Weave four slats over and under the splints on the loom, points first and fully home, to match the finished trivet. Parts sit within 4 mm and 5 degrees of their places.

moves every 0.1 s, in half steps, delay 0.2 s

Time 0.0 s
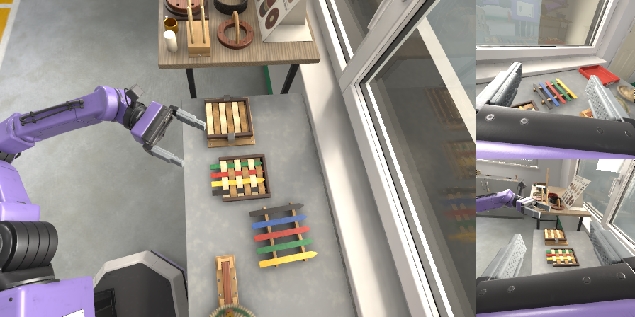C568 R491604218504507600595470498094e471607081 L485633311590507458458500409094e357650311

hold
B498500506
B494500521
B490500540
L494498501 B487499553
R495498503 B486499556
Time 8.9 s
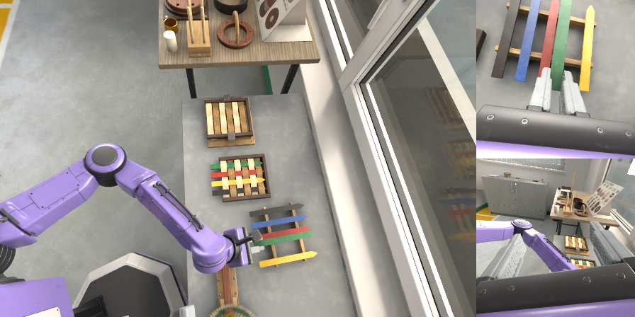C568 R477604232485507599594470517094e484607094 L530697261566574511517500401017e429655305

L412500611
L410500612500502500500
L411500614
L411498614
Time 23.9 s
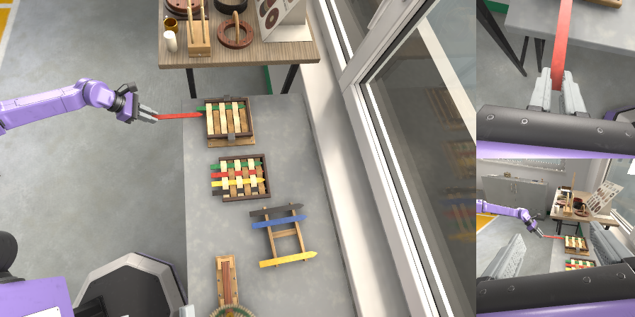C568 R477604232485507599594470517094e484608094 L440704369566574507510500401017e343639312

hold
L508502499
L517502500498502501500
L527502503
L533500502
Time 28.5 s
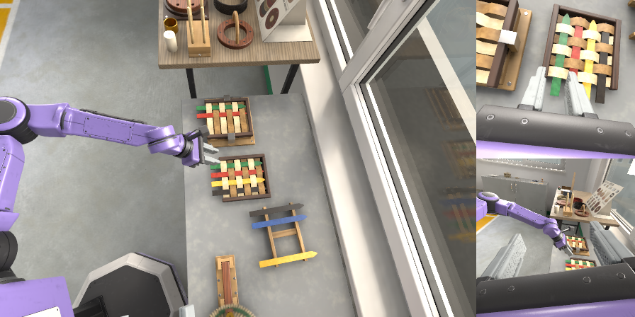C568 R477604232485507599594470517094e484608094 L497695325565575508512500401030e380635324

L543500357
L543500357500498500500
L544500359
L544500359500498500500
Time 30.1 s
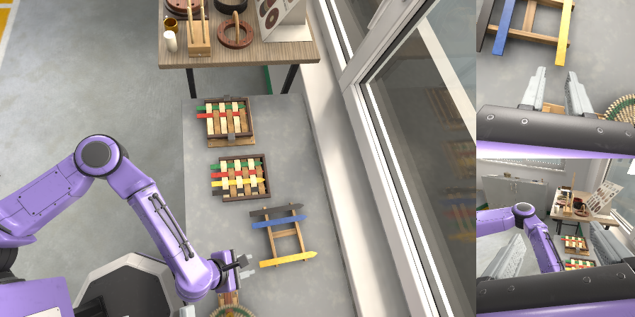C568 R477604232485507599594470517094e484608094 L523695245565575511516500401030e436634301

L500500500
hold
L503502501
L514512503
L529526504
L545540506502498499500
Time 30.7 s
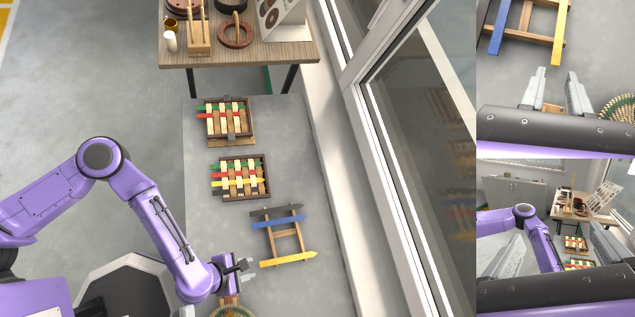C568 R477604232485507599594470517094e484608094 L523695243566575510516500401030e436634301

L554550507
L552554508
L543552507
L534546506
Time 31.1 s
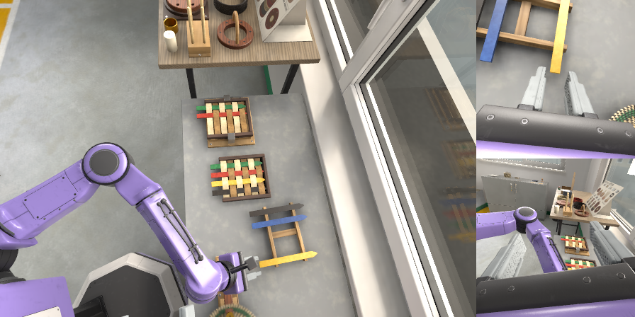C568 R477604232485507599594470517094e484608094 L528699243565575511517500401030e439637298

L526536505
L516524502
hold
hold
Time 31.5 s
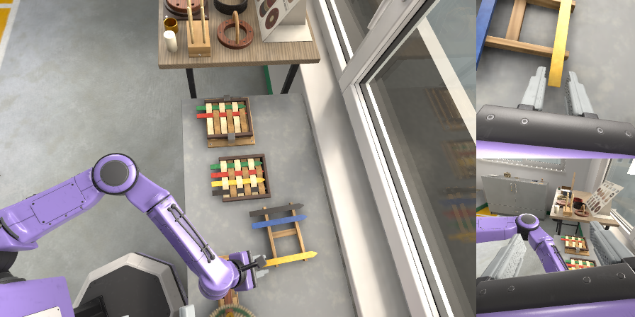C568 R477604232485507599594470517094e484608094 L535708244565575512517500401030e442642294

L500500500499500498470
hold
hold
hold
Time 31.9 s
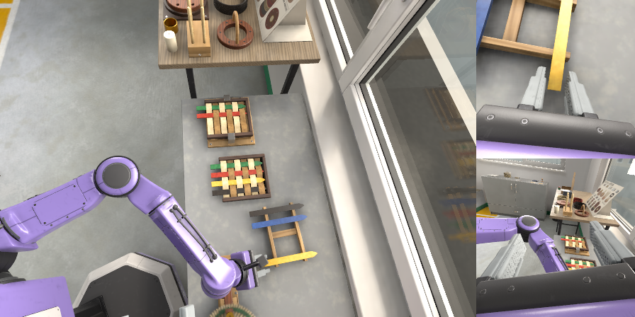C568 R477604232485507599594470517094e484608094 L536709245566574512517500401018e442644294

hold
L500490500
L500478500
L500460500
L500448500
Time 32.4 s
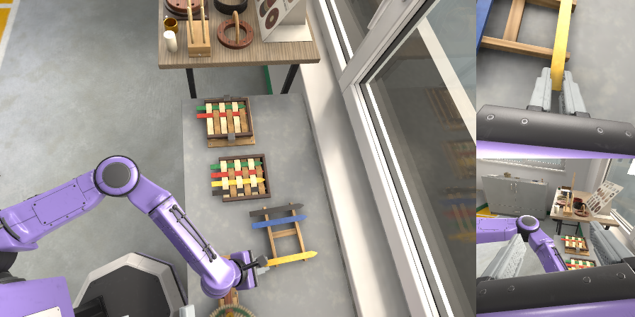C568 R477604232485507599594470517094e484608094 L536709245566574511517500401017e442644294

L500442500
L498446501
L500460500
hold
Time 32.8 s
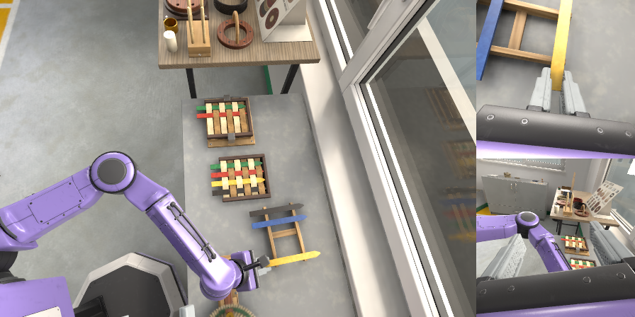C568 R477604232485507599594470517094e484608094 L536701245566574511517500401017e441640295

hold
L500498500
hold
hold
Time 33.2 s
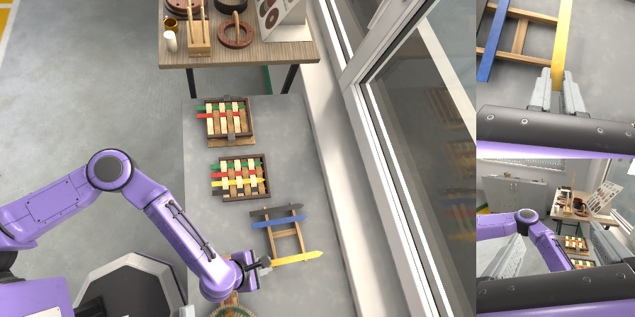C568 R477604232485507599594470517094e484608094 L536697245566574512517500401017e441637295

L484500519
L468500538500502500500
L445498569
L428498590
L414498604
L408498611501502502500
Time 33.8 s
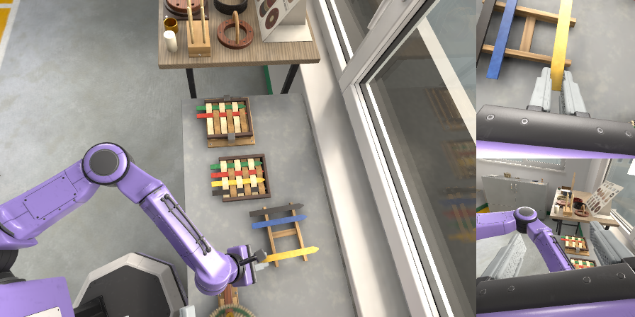C568 R477604232485507599594470517094e484608094 L532697249566574511517500401017e437636300

L405498614
L405500614501502502500
L403500615
L405498614500502500500
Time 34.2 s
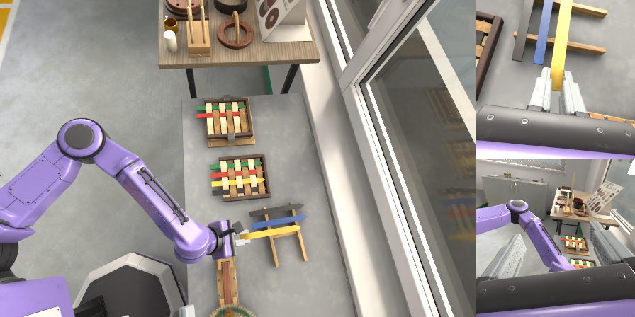C568 R477604232484507599594470517094e484608094 L519697266566574511516500401017e421635314

L403498615
L406498616500502500500
L404500617
L406500616498502501500
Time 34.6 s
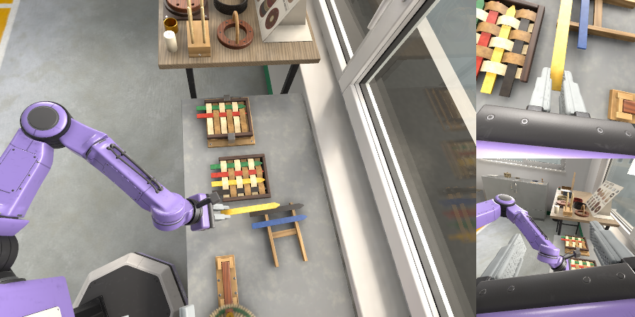C568 R477604232484507599594470517094e484608094 L504696284567574510515500401017e399635323

L405498614
L405498614500502500500
L405498614500502500500
L405498614
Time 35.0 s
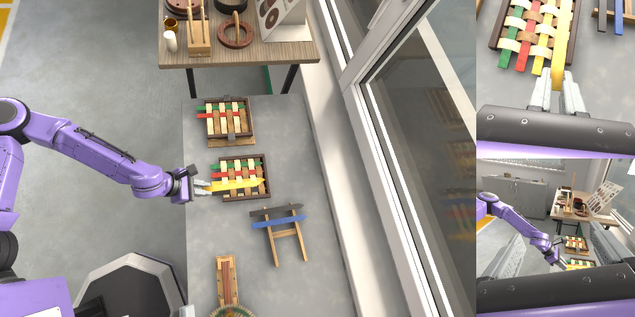C568 R477604232484507599594470517094e484608094 L489696302566574509513500401017e375636324

L405498614500502500500e390520459
L406498616e404514458
L406498616500502500500
L406498616
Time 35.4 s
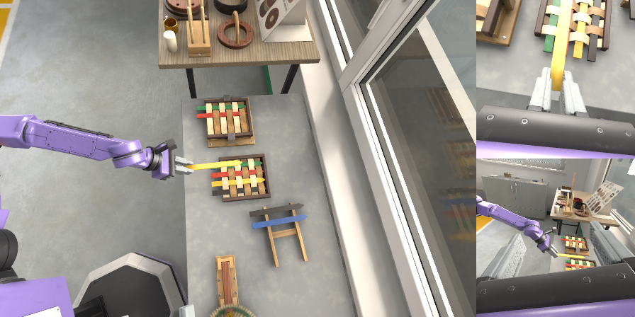C568 R477604232484507599594470517094e484608094 L474696320567574508512500401017e355640319

L406498616500502500500
L405498614
L407500613500504500500
L412504609
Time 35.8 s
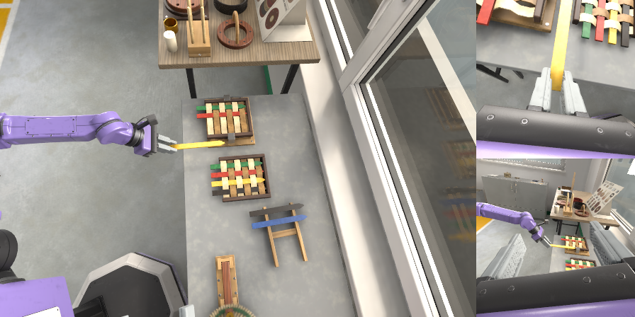C568 R477604232484507599594470517094e484608094 L461696336567574508512500401017e342642312

L427524595
L445544575
L469554548
L487556527503500501500
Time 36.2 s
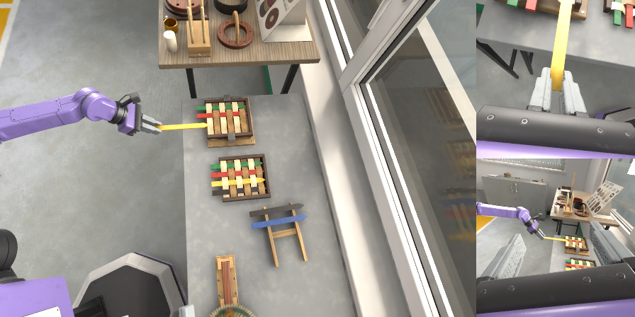C568 R477604232485507599594470517094e484608094 L445697356567574506510499401017e338643309

L495540510
hold
hold
hold
